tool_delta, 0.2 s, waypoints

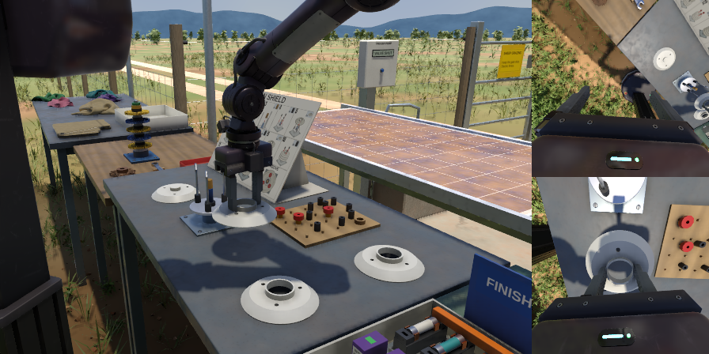R -45 331 834, 0 100 1, 80 0 60, 50. L -526 -4 1222, 0 100 0, 94 0 -34, 110. Base. Camera 440, 0 32 95, 100 0 0

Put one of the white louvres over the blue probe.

R525501446501499493496 L500500500500500500500 B500500500
